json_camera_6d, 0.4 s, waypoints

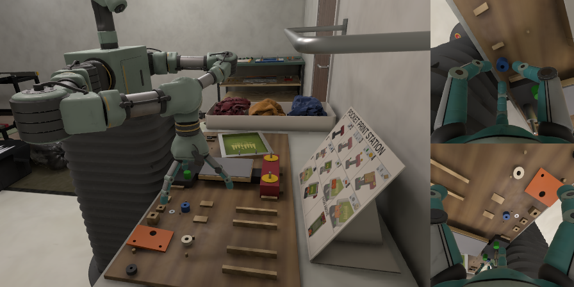R -58 110 722, 5 92 39, -98 -3 20, 142, tips 0 -97 137, 84 48 137, -84 48 137. L -106 17 1158, 5 92 39, 99 -1 -12, 42, tips 0 29 147, 26 -15 146, -25 -15 146. Base. Camera 521, -6 -92 -39
{"right": {"position": [-0.058, 0.110, 0.722], "rotation": [-0.198, 0.392, -0.898, -0.979, -0.031, 0.202], "gripper": 0.142, "thumb": [0.000, -0.097, 0.137], "index": [0.084, 0.048, 0.137], "middle": [-0.084, 0.048, 0.137]}, "left": {"position": [-0.106, 0.017, 1.158], "rotation": [0.107, -0.396, 0.912, 0.993, -0.006, -0.119], "gripper": 0.042, "thumb": [0.000, 0.029, 0.147], "index": [0.026, -0.015, 0.146], "middle": [-0.025, -0.015, 0.146]}, "base": [0.000, 0.000, 0.000]}

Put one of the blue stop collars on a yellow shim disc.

{"right": {"position": [-0.058, 0.110, 0.722], "rotation": [-0.198, 0.393, -0.898, -0.979, -0.031, 0.202], "gripper": 0.142, "thumb": [0.000, -0.097, 0.137], "index": [0.084, 0.049, 0.137], "middle": [-0.084, 0.049, 0.137]}, "left": {"position": [-0.104, 0.043, 1.169], "rotation": [0.107, -0.395, 0.912, 0.993, -0.006, -0.119], "gripper": 0.035, "thumb": [0.000, 0.024, 0.147], "index": [0.022, -0.013, 0.146], "middle": [-0.022, -0.012, 0.146]}, "base": [0.000, 0.000, 0.000]}
